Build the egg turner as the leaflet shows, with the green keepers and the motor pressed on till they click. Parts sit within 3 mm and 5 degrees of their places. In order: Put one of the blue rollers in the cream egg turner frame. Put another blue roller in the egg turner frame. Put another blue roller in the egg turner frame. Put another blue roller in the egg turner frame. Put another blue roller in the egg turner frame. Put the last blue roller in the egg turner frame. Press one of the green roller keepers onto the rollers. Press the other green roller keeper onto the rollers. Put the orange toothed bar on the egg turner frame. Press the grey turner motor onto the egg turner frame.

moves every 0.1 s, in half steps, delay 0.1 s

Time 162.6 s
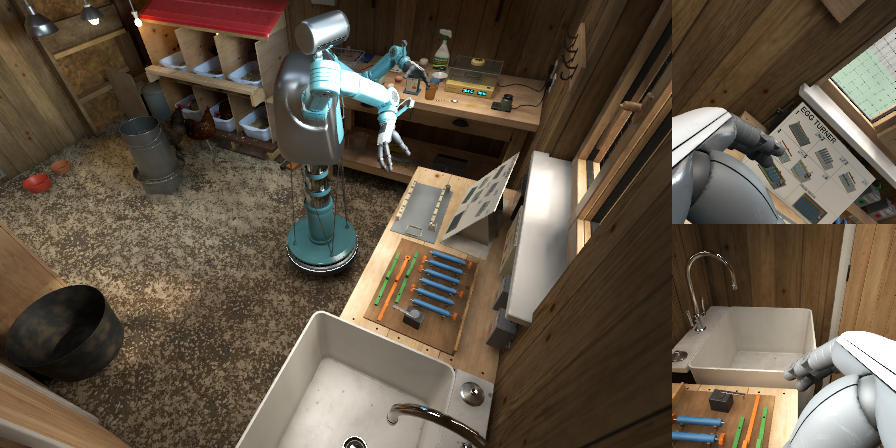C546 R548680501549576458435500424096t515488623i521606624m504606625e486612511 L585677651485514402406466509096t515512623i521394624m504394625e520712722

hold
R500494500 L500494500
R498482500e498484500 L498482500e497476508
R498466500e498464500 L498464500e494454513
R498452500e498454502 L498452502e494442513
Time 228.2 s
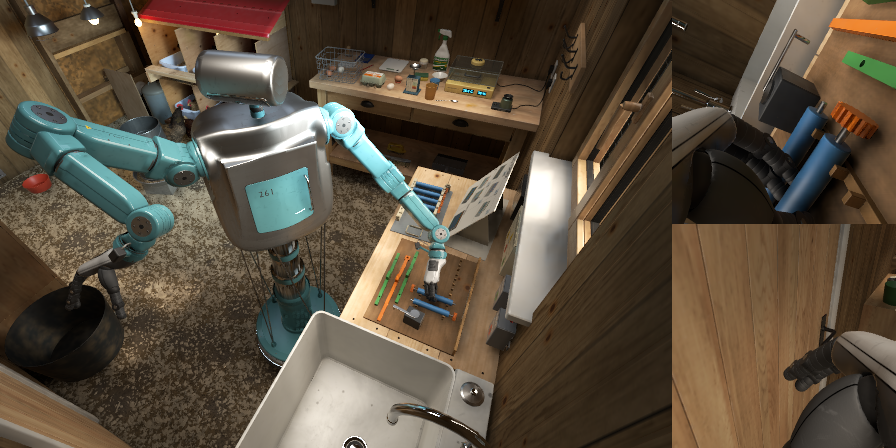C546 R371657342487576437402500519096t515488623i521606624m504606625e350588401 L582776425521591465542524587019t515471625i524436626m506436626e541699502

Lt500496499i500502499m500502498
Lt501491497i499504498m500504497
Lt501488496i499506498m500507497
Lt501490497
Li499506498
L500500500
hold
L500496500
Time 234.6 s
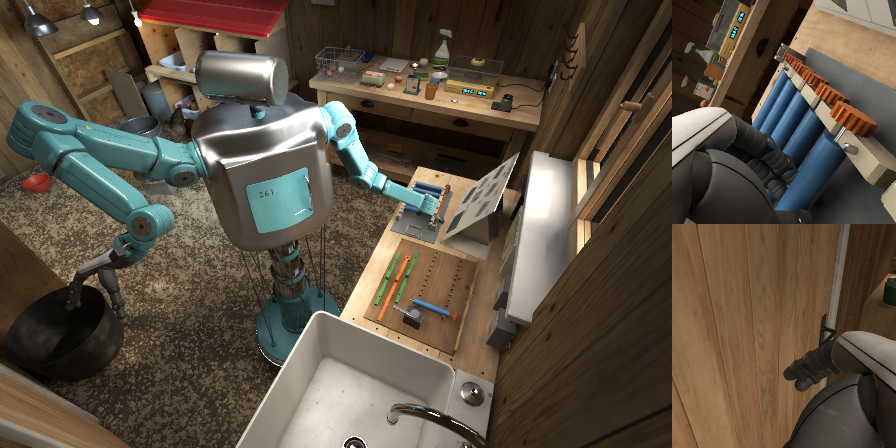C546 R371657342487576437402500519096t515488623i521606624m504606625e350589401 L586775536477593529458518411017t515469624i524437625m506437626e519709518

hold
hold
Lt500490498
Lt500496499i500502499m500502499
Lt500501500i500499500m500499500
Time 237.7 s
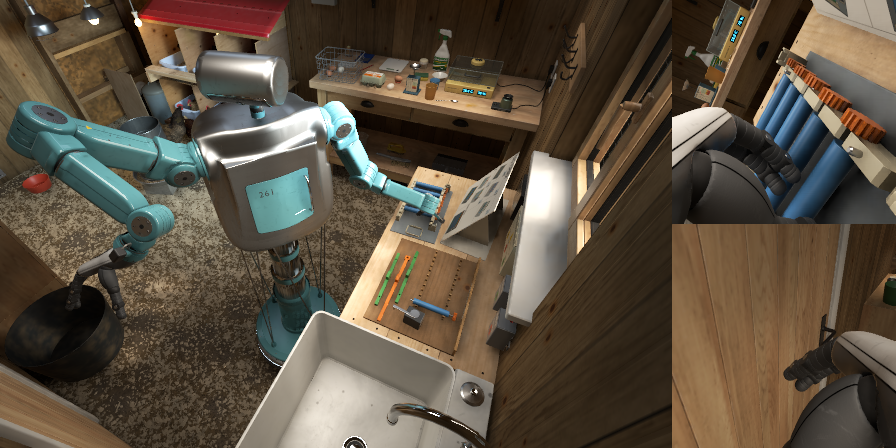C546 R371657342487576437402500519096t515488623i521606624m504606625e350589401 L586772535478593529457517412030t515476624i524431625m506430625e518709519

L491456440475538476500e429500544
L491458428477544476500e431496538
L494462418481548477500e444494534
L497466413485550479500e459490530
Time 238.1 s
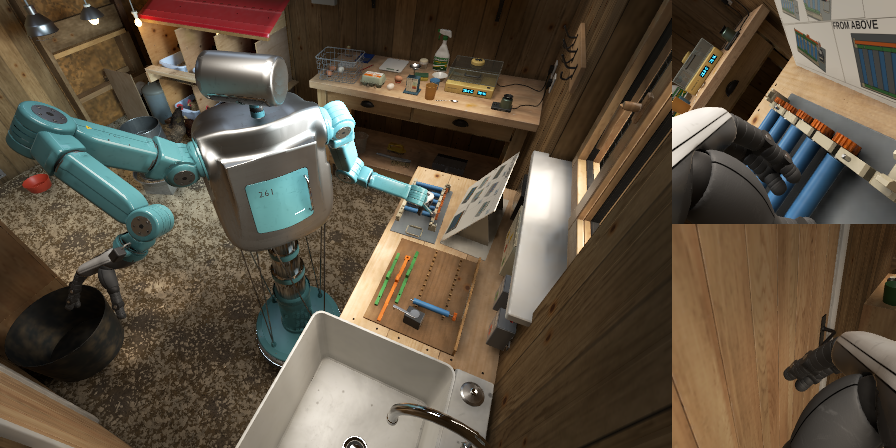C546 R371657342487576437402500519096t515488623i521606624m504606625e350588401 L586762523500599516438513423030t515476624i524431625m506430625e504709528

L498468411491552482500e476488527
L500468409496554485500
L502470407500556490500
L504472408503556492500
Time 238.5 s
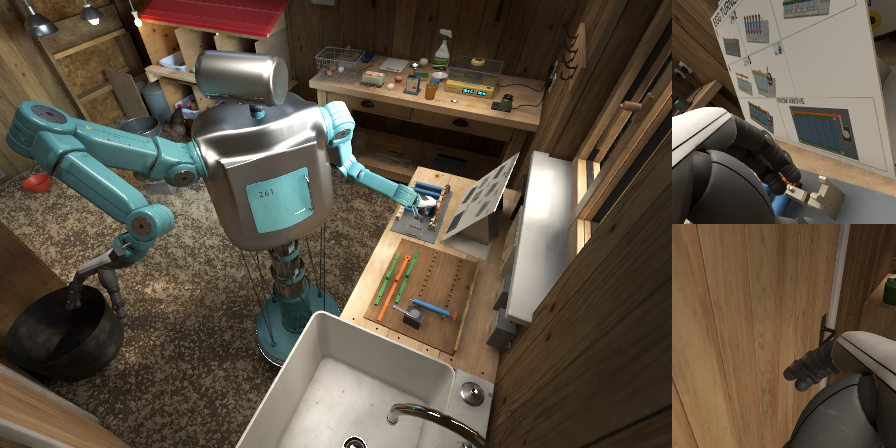C546 R371657342487576437402500519096t515488623i521606624m504606625e350588401 L586755504517598506415518451030t515476624i524431625m506430625e498706534

L504474408507556497500e540486518
L506474410510556502500e556482517
L507478416511554506500e567480512
L508482420511554508500e574478507
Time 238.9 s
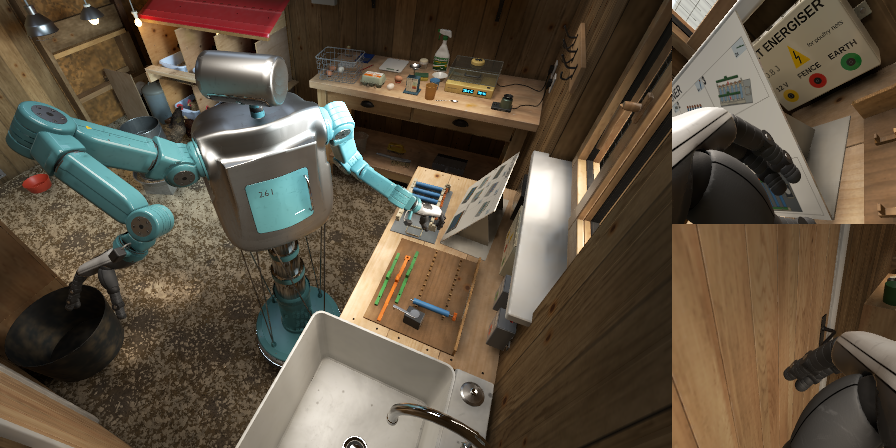C546 R371657342487576437402500519096t515488623i521606624m504606625e350588401 L587749484522598503403522490030t515476624i524431625m506430625e506704537

L508484422511554510500e578472504
L508486424510554512500
L507492430510554514500
L506496434508556513500
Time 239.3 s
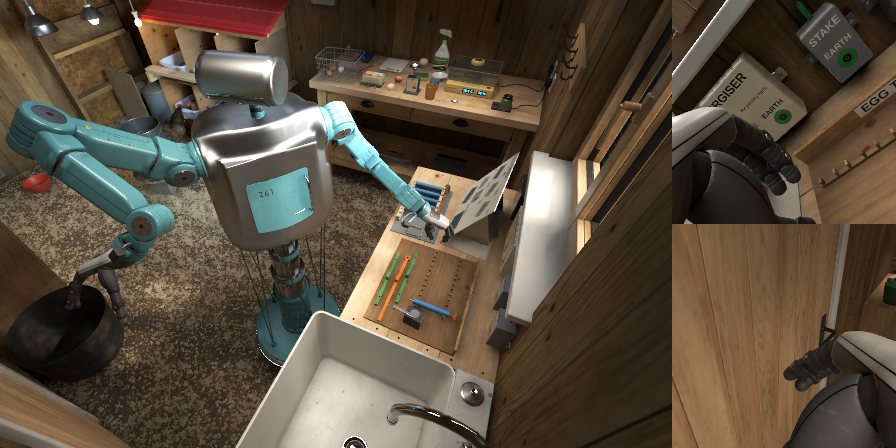C546 R371657342487576437402500519096t515488623i521606624m504606625e350588401 L589746467516599504406514531030t515476624i524431625m506430625e522698538

L504498436504556513500
L502500438502556512500
L499504441502556510500
L497510443499556508500
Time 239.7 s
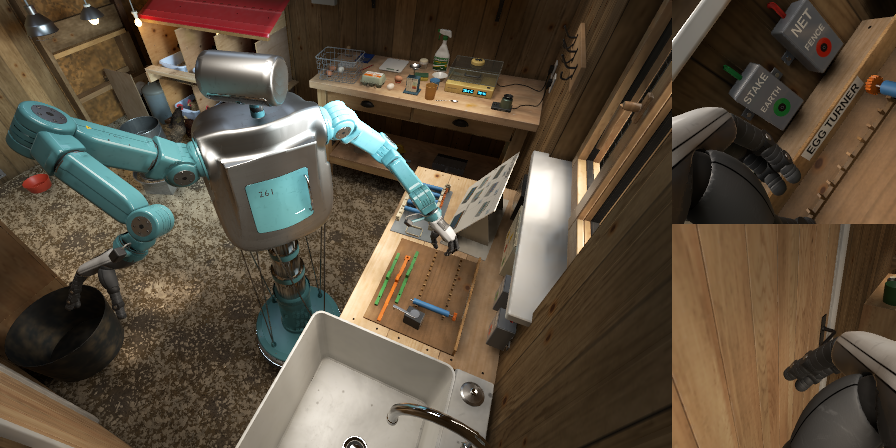C546 R371657342487576437402500519096t515488623i521606624m504606625e350588401 L589746454509600504425504566030t515476624i524431625m506430625e539689535

L494514444497556506500
L492518446493556503500
L488522450492554499500
L485526451491554495500
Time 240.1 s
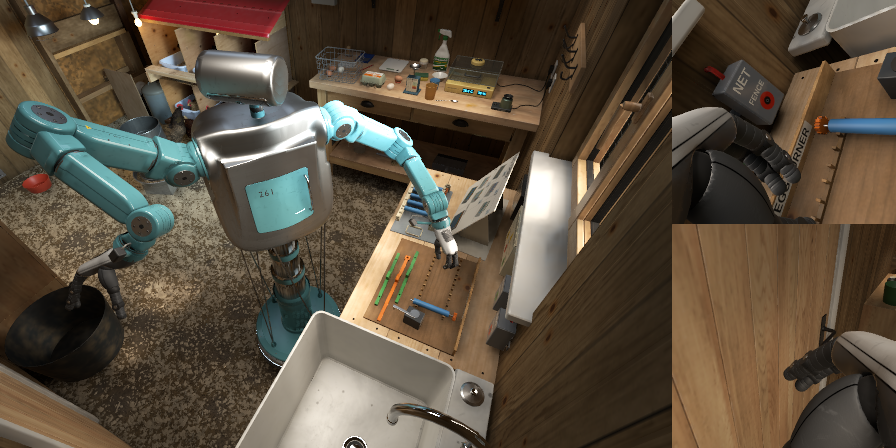C546 R371657342487576437402500519096t515488623i521606624m504606625e350588401 L588749442506600500459502591030t515476624i524431625m506430625e550681528

L481530451492554489500
L477532450490554484500
L472538447491554480500
L468540446491552476500
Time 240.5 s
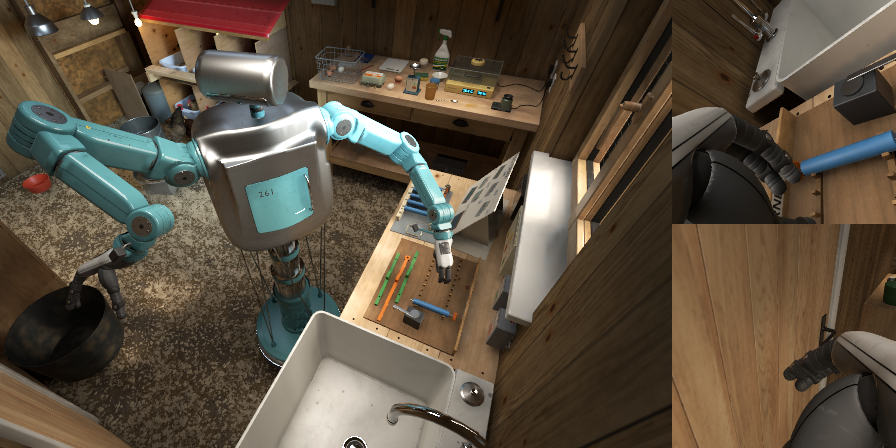C546 R371657342487576437402500519096t515488623i521606624m504606625e350588401 L585755431511599491497509600030t515476624i524431625m506430625e554682519

L464542446496548475500
L463540450498542473500
L470532459499532478500
L478524472502522486500
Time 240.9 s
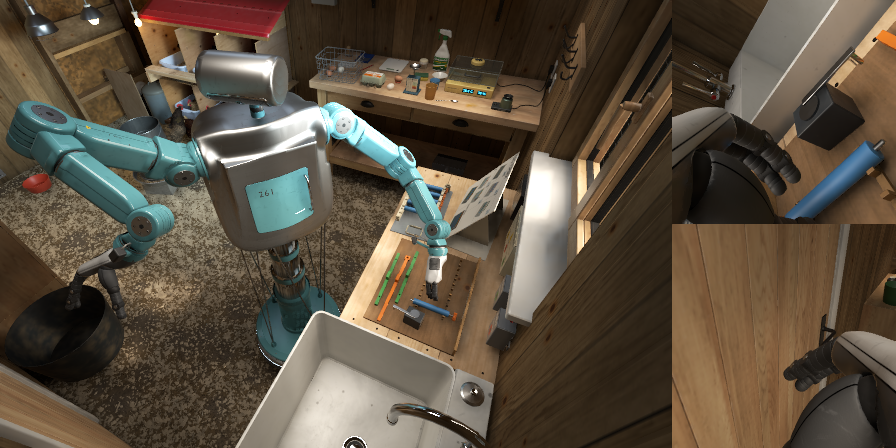C546 R371657342487576437402500519096t515488623i521606624m504606625e350588401 L578763419524595482533510594030t515476624i524431625m506430625e550690509

L488512486
L497504495500504498500
hold
hold
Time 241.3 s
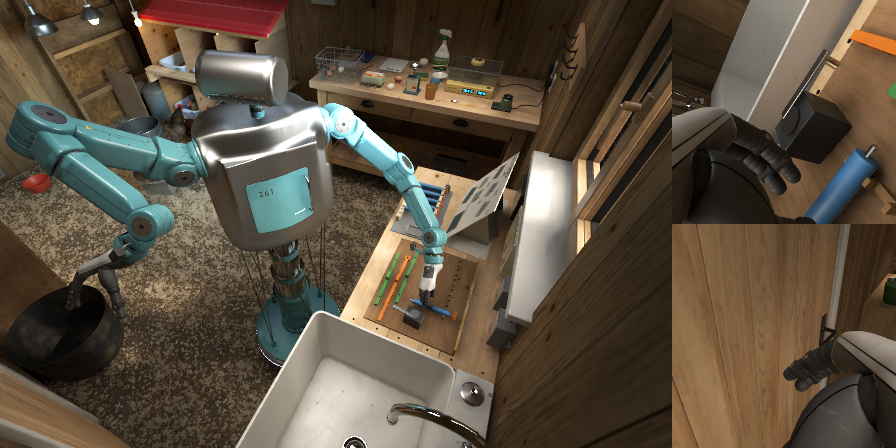C546 R371657342487576437402500519096t515488623i521606624m504606625e350588401 L576766415528594480543507590030t515476624i524431625m506430625e548692504

L503514496
L505526493
L507532491
L507532493
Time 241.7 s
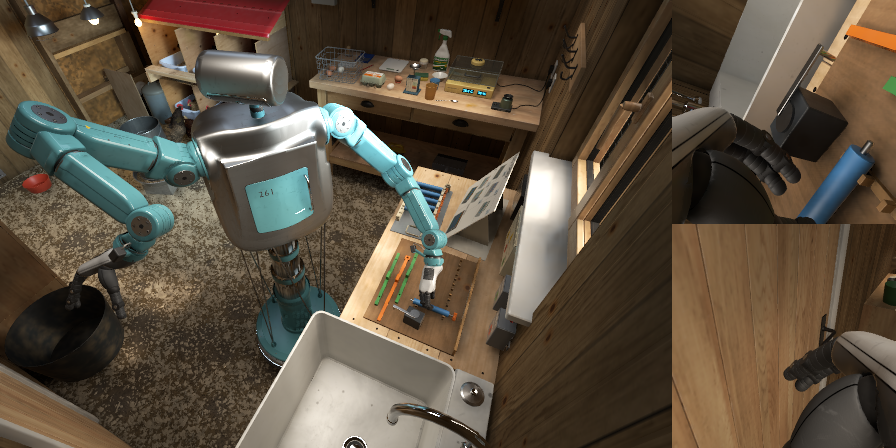C546 R371657342487576437402500519096t515488623i521606624m504606625e350588401 L576769414528594479543507590030t515476624i524431625m506430625e547694502

L509530493
L509526495
L505514497
hold
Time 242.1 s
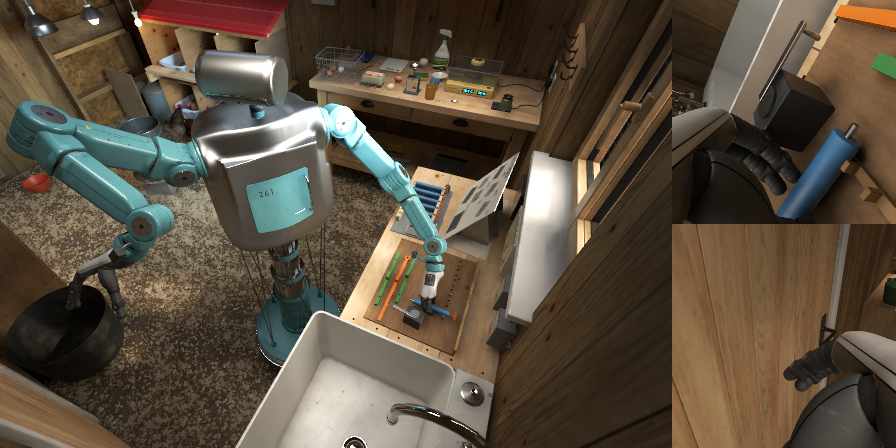C546 R371657342487576437402500519096t515488623i521606624m504606625e350588401 L578775413528594479543507590030t515476624i524431625m506430625e544697496

hold
Lt500495500i500504500m500504500
L500502500
Li500504500m500504500
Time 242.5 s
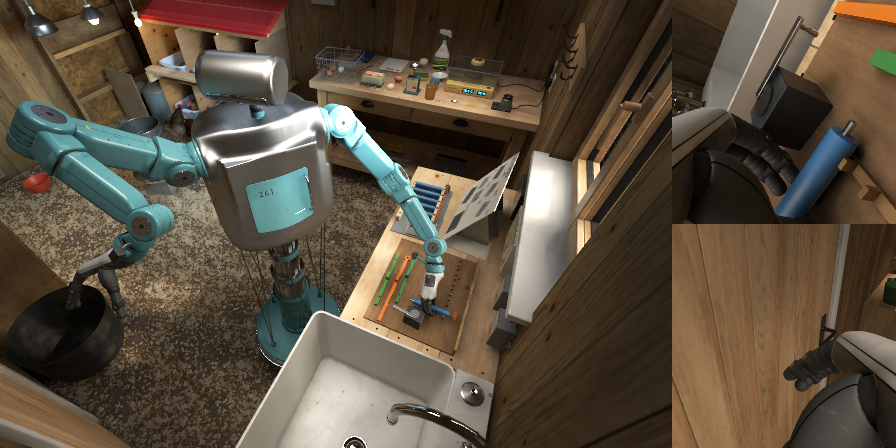C546 R371657342487576437402500519096t515488623i521606624m504606625e350588401 L578776413528594479543507590026t515474624i524433625m506432625e544697495

Lt500496500i500505500m500504500
Lt500496500m500504500
Lt500499500i500505500m500504500
Li500501500m500501500
Lt500494498i499502499m500501499
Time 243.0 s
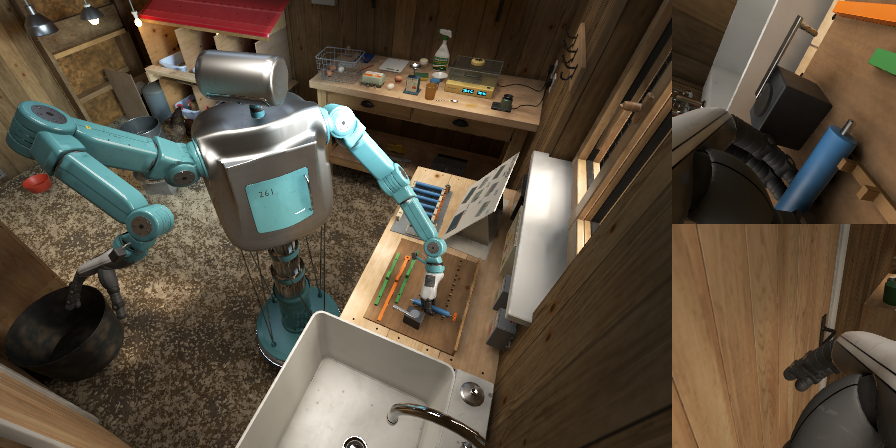C546 R371657342487576437402500519096t515488623i521606624m504606625e350588401 L578776413528594479543507590019t515471625i524437626m506436625e544697495

Lt501488496i499504498m500503498
Lt501487496i499505498m500504498
Lt501489497i499506498m500505498
hold
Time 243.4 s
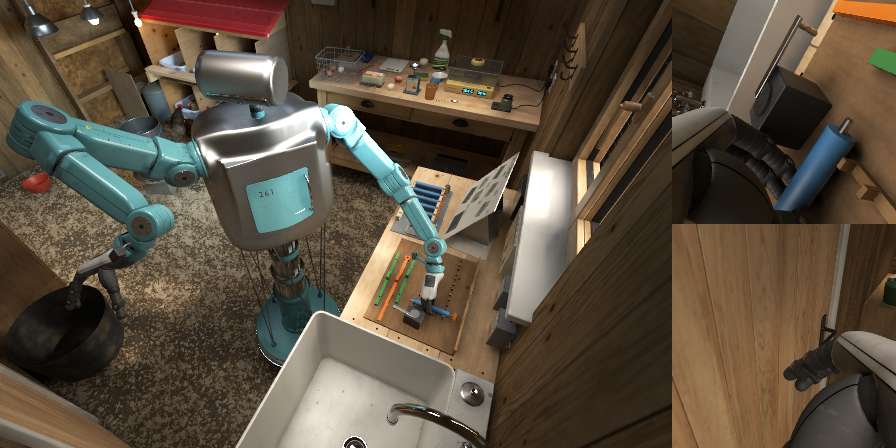C546 R371657342487576437402500519096t515488623i521606624m504606625e350588401 L578776413528594480543507590017t515469624i524437625m506436625e544697495

hold
L500480502
L500460510498498502500
L502452539495492505500
L502456569494484511500
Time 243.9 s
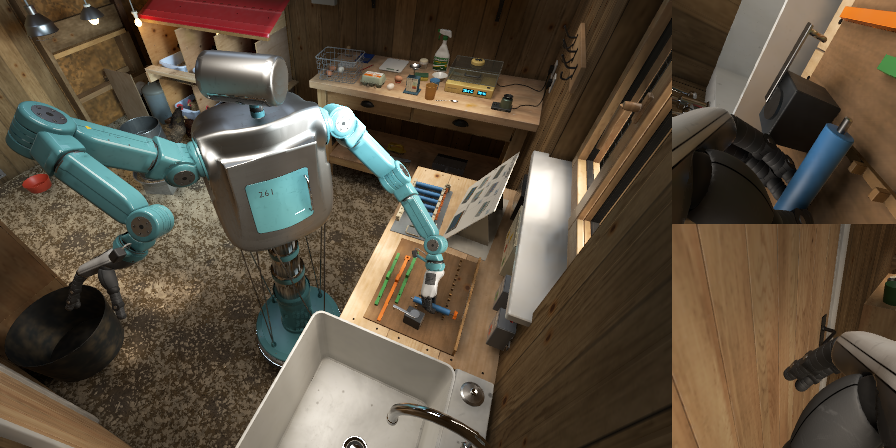C546 R371657342487576437402500519096t515488623i521606624m504606625e350588401 L578772414528594479543507590017t515469624i523437625m507437625e546695499

L501460597494480513500
L503466614494478511500
L504470620496480510500e509438611
L504474620499482508500e503432600
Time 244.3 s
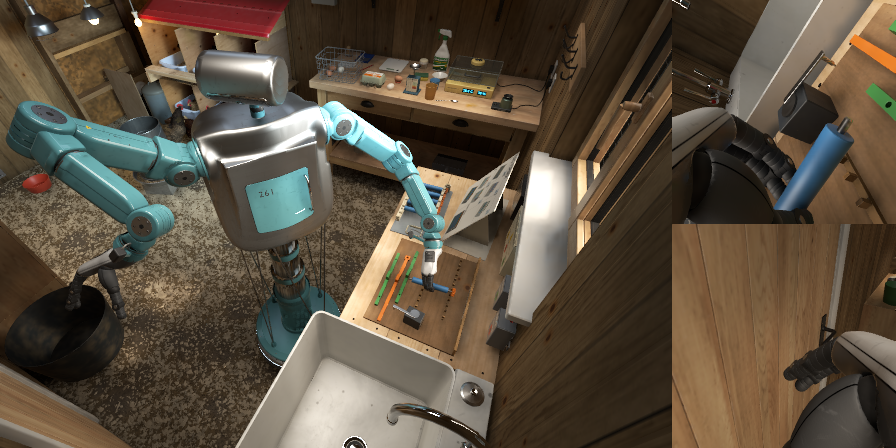C546 R371657342488576437402500519096t515488623i521606624m504606625e350588401 L578764433523595479529514595017t515469624i523437625m507437625e548688521

L503476622502484502500e488438593
L505480622502488498500e468452588
L505486624503492494500
L507488627504496490500
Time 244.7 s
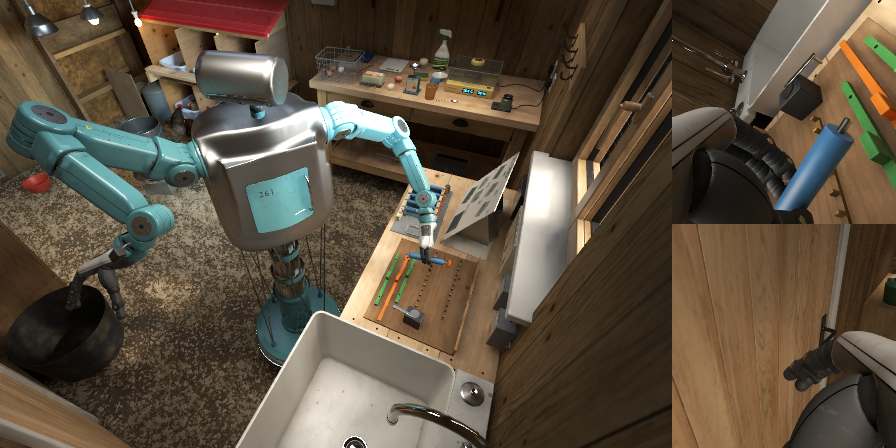C546 R371657342488576437402500519096t515488623i521606624m504606625e350588401 L578758458523595481518515597017t515469624i523437625m507437625e546675542

L507492627504502488500
L507498627506506487500e418504556
L505506628506510485500e427506543
L505514626506512485500e435508530
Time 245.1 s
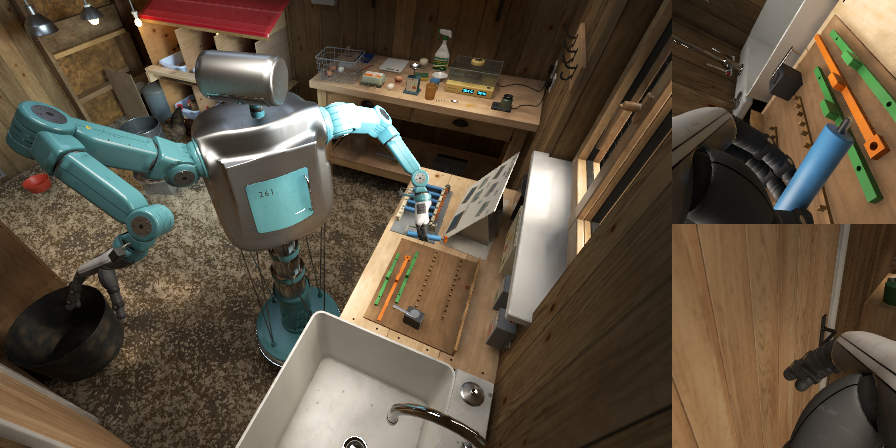C546 R371657342488576437402500519096t515488623i521606624m504606625e350588401 L579756484530594483519511597017t515469624i523437625m507437625e530673556

L505522624508516487500e449512516
L504530618510518487500e467512507
L504540606514518490500
L502544589515516492500
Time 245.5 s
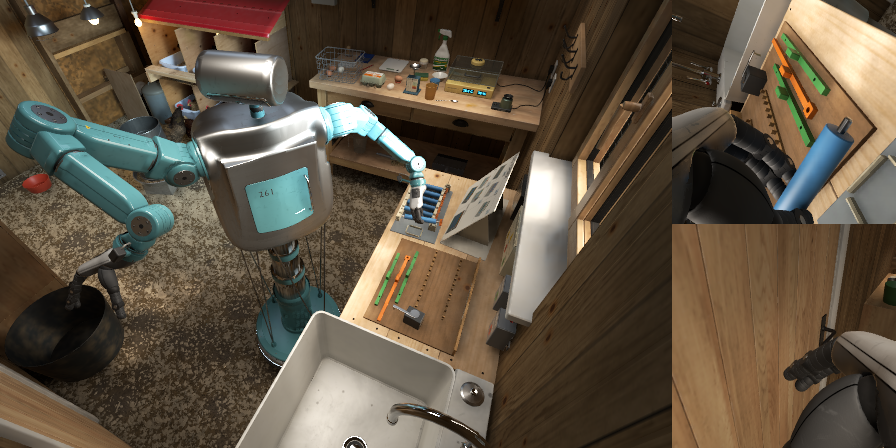C546 R371657342488576437402500519096t515488623i521606624m504606625e350588401 L580760511538591484531503595017t515469624i523437625m507437625e518676561

L501540561513512496500
L500530536510508498500
L502516516
hold
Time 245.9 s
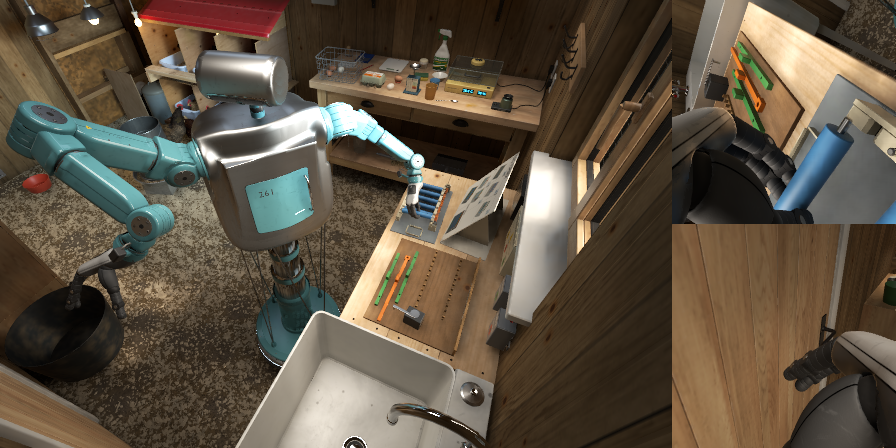C546 R371657342488576437402500519096t515488623i521606624m504606625e350589401 L580768525540591488540494592017t515469624i523437625m507437625e519679559

hold
hold
L501504496500502498500
L499510494499502496500
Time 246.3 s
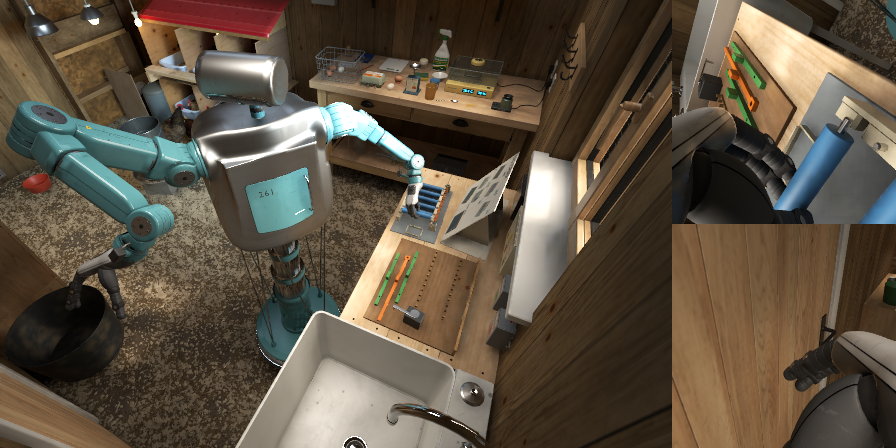C546 R371657342487576437402500519096t515488623i521606624m504606625e350589401 L581769526540591489540493591017t515469624i523437625m507437625e519679558

L499512496
L498510500
L498508502
L498506502
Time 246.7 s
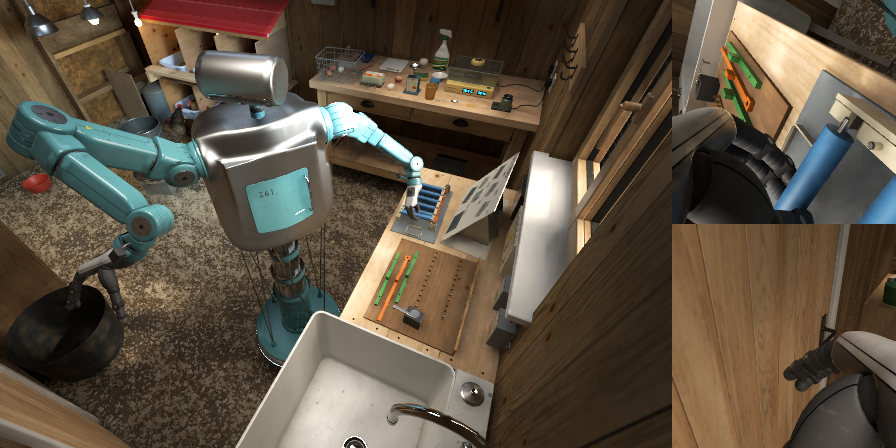C546 R371657342487576437402500519096t515488623i521606624m504606625e350589401 L580771525542590489541493591017t515469624i523437625m507437625e518681557

L498506502
L498508500
L500514500501500504500
L502516498503500507500
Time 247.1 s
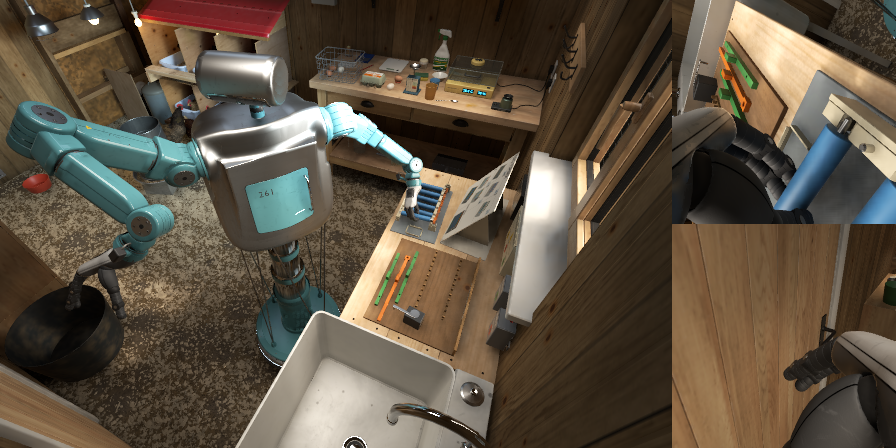C546 R371657342487576437402500519096t515488623i521606624m504606625e350589401 L580773525542590489541493591017t515469624i523437625m507437625e518682556

L504516499505500509500
L502512500505500507500
L502508500
L500502500
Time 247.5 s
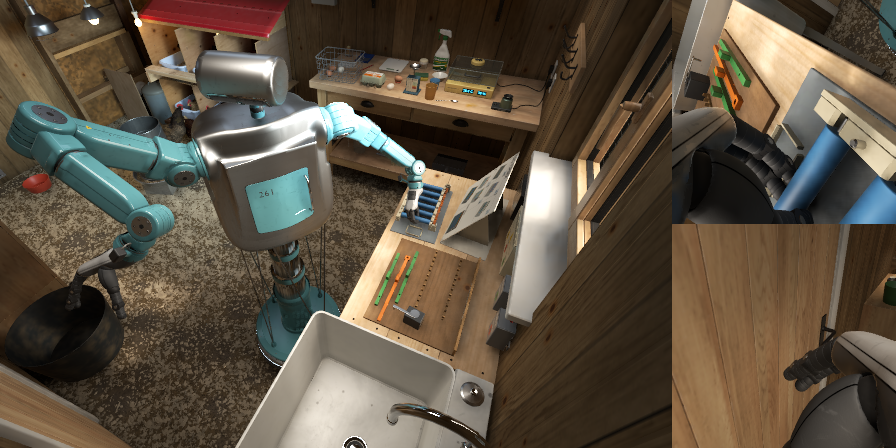C546 R371657342487576437402500519096t515488623i521606624m504606625e350589401 L580776525537593491541492591017t515469624i523437625m507437625e522683554

hold
hold
Lt501493498i500504499m499504499
Lt500498500i500501500m500501500
Lt500501500i500499500m500499500
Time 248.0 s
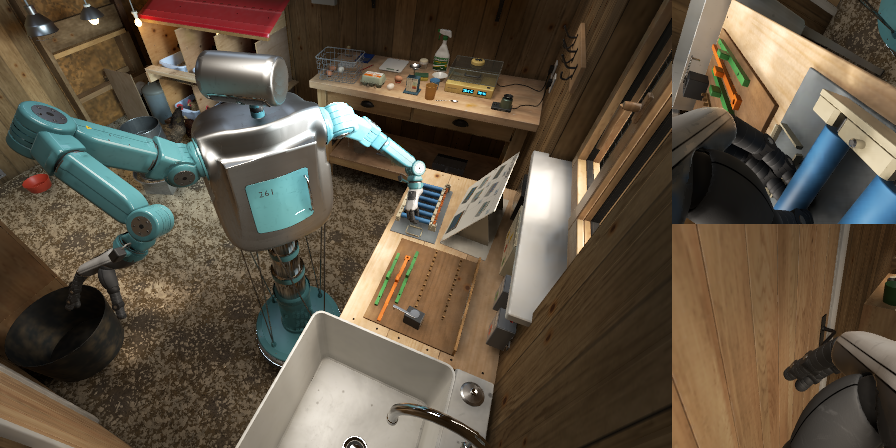C546 R371657342487576437402500519096t515488623i521606624m504606625e350589401 L580776525537593491541492591017t515469624i523437625m506437625e522683554

Lt500501500i500499500
Lt500501500i500498500m500498500
Lt500502500i500497500m500497500
Lt500503500i500497500m500496500
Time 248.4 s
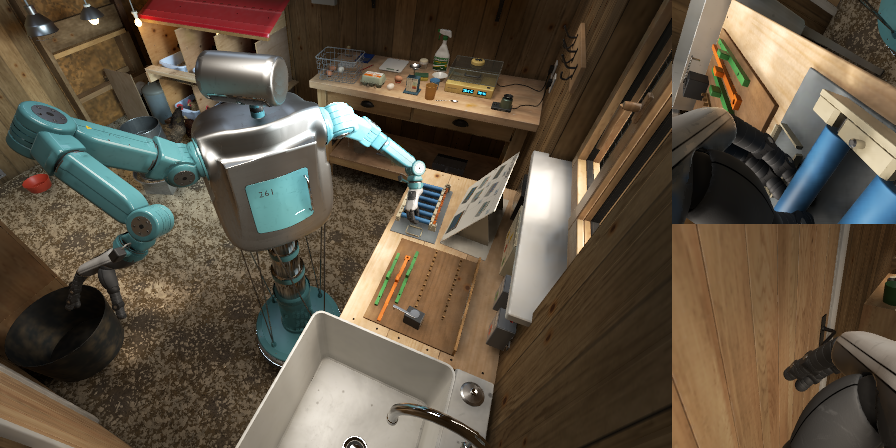C546 R371657342487576437402500519096t515488623i521606624m504606625e350589401 L580776525537593491541492591020t515471624i524436625m506435625e522683554

Lt500503500i500497500
Lt500503500
Li500498500
hold
Lt500501500
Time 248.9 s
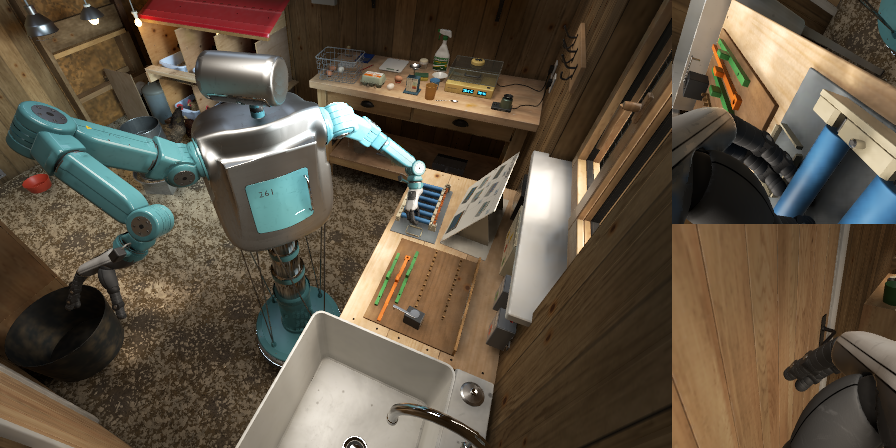C546 R371657342487576437402500519096t515488623i521606624m504606625e350589401 L580776525537593491541492591028t515475624i524431625m506431625e522683554

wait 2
L501482496500498502500t500496500i500505500m500504500
L502462488501498504500t500497500i500502500m500501500
L505454456506494511500t500499500m500501500e523454520
L506458422509490518500t500499500i500501500m500501500e545450507
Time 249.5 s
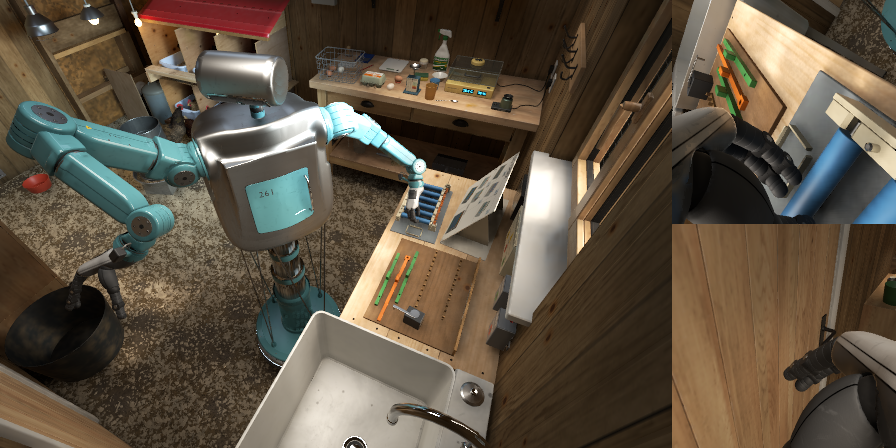C546 R371657342487576437402500519096t515488623i521606624m504606625e350589401 L581772524536593492540492591024t515473624i524434625m506433625e522681556

L506462394509482522500t500495499i500503499m500503499e564452492
L504462381509474522500t500501500i500501500m500500501
L500462379509462522500t500496500i500502500m500502500
L498462384507456519500t500500501i500500501
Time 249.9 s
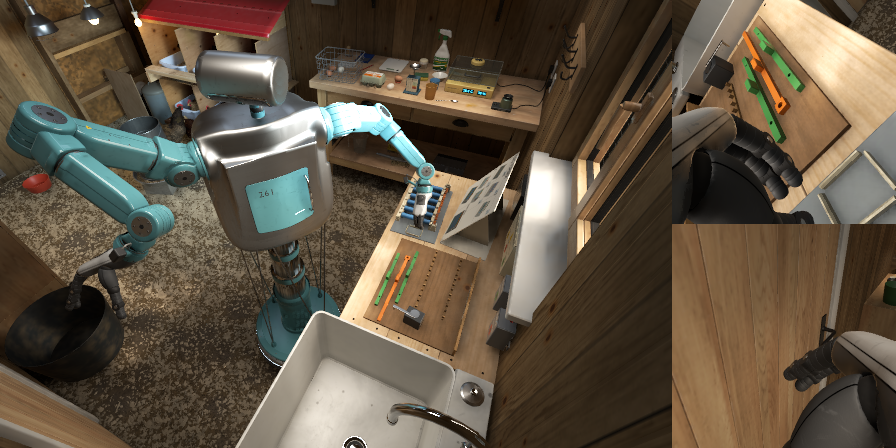C546 R371657342487576437402500519096t515488623i521606624m504606625e350589401 L582764504523597502530491595020t515470624i524436625m506435625e534670555

L493470412504460515500t500497500i500501500e573442457
L491480442501468508500t500501500
L492486458501472506500
L494488461501472504500e550448451
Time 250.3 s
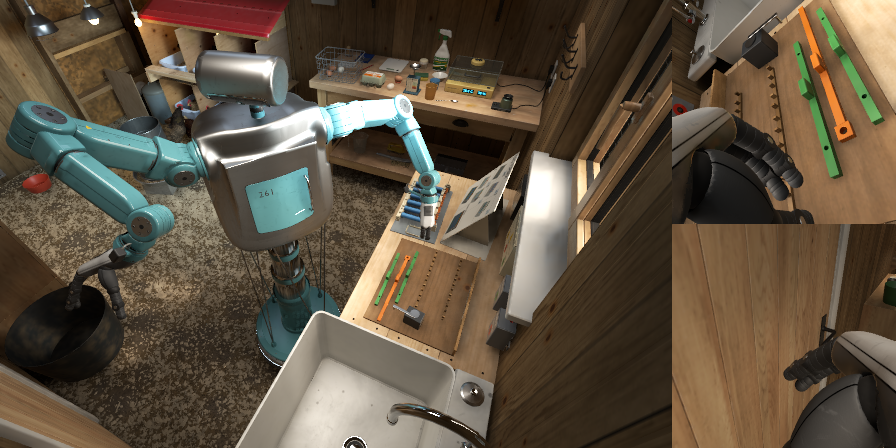C546 R371657342487576437402500519096t515488623i521606624m504606625e350588401 L580758486511599511504488599018t515469624i524436625m506436625e550658547

L490490460501474504500e537466459
L487492464499476504500e508498489
L489492468500476502500e481534517
L490494472500474500500
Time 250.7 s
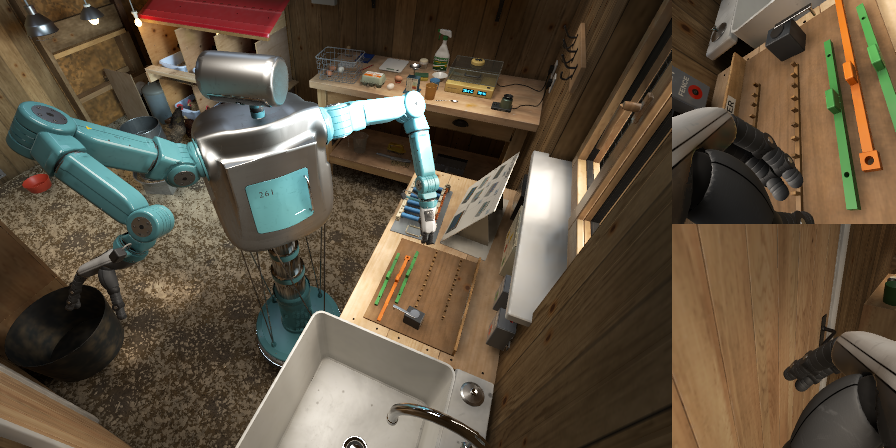C546 R371657342487576437402500519096t515488623i521606624m504606625e350589401 L578756478506599514486487598020t515471624i524436625m506436625e557651540

L490496470500474500500
L484498461498464500500
L478500448498452500500
L470506443496444497500
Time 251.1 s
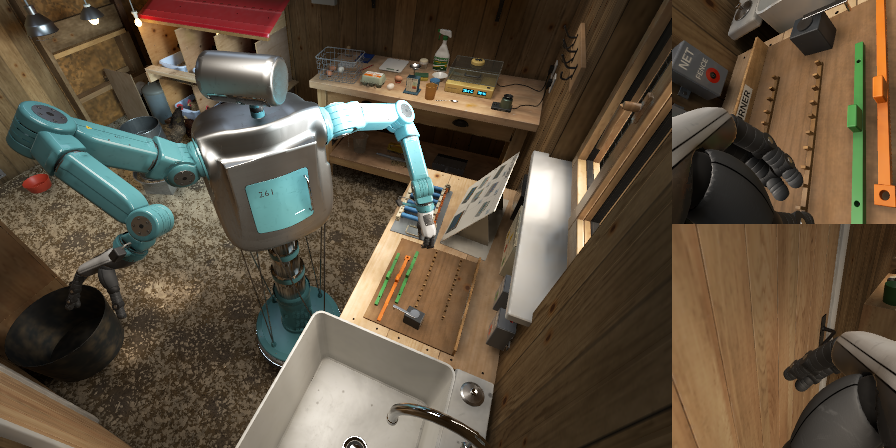C546 R371657342487576437402500519096t515488623i521606624m504606625e350589401 L576755471503599514466488593020t515471624i524436625m506436625e548665545

L468510444495444495500
L465518448491444495500
L465526450489444494500
L466528456488450496500
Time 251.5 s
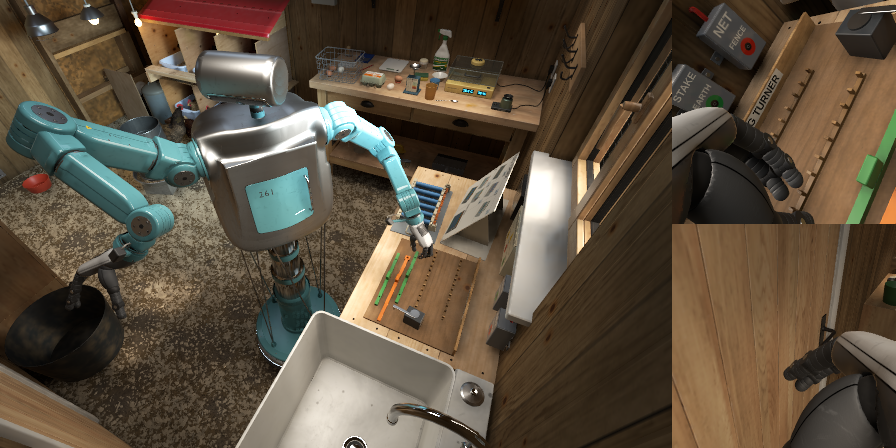C546 R371657342487576437402500519096t515488623i521606624m504606625e350589401 L569757459500599510431492572020t515471624i524436625m506436625e532691540

L469528465490458496500
L477524476490470496500
L484520485492480499500
L491512493496488499500
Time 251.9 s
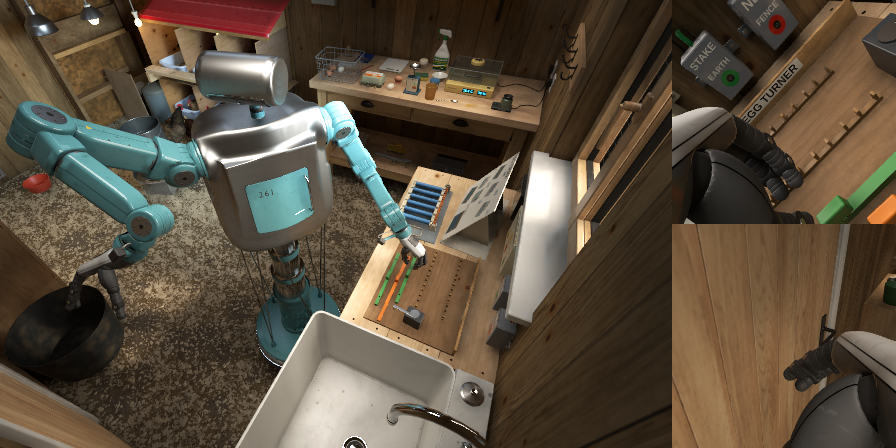C546 R371657342487576437402500519096t515488623i521606624m504606625e350589401 L563762450500600502412499547020t515471624i524436625m506436625e516705530

L496504497498496500500
L500500500
hold
hold
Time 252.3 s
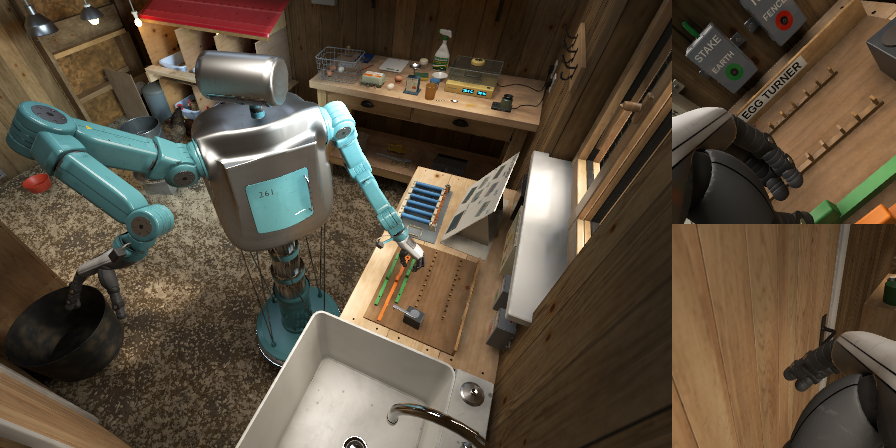C546 R371657342487576437402500519096t515488623i521606624m504606625e350589401 L562764449500600500410500543020t515471624i524436625m506436625e513707528

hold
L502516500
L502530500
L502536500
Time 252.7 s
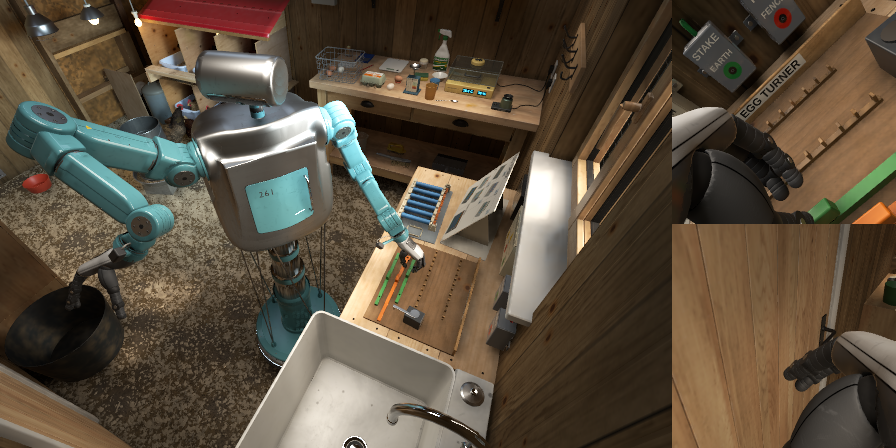C546 R371657342487576437402500519096t515488623i521606624m504606625e350589401 L562766449500600500410500543020t515471624i524436625m506436625e513707528

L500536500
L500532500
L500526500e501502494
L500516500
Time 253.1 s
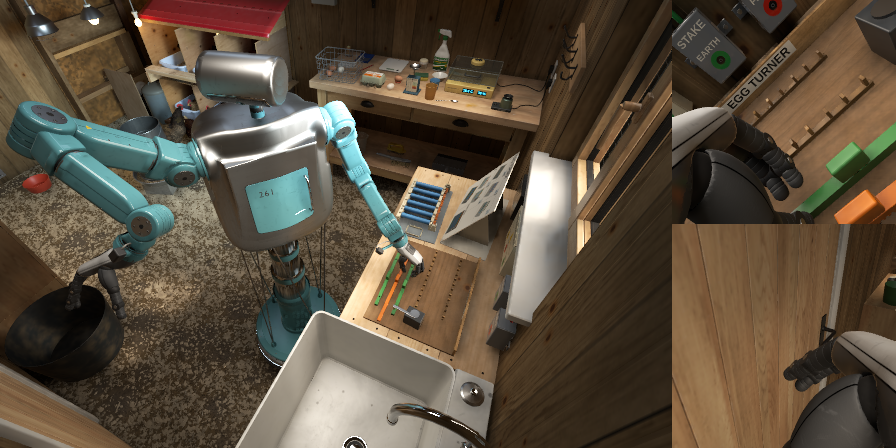C546 R371657342488576437402500519096t515488623i521606624m504606625e350589401 L562773449500600500410500543020t515471624i524436625m506436625e512708526

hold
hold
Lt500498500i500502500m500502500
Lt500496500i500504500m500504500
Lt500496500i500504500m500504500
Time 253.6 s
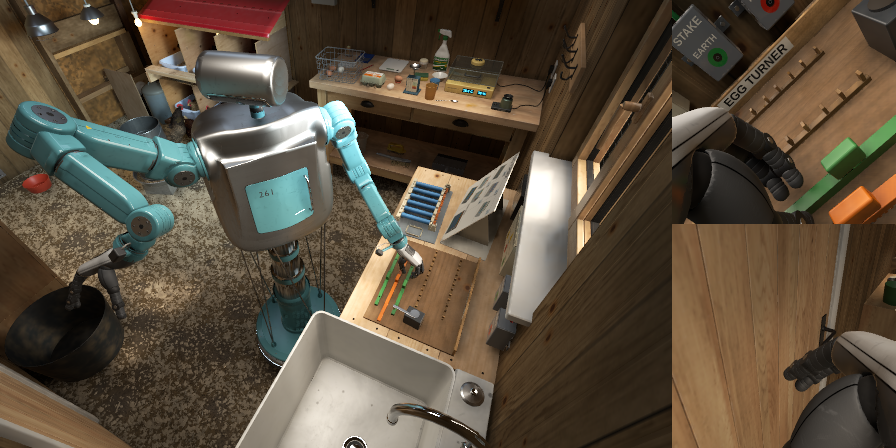C546 R371657342487576437402500519096t515488623i521606624m504606625e350589401 L562775449500600500410500543018t515470624i524437625m506437625e512708526

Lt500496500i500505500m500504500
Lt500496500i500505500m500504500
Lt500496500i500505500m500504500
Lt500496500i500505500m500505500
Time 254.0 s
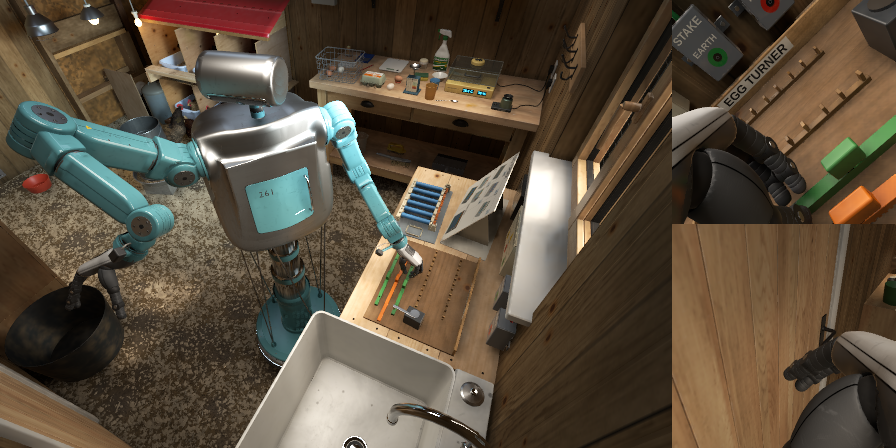C546 R371657342487576437402500519096t515488623i521606624m504606625e350589401 L562775450500600500410500543008t515465624i524443625m506442625e512708526

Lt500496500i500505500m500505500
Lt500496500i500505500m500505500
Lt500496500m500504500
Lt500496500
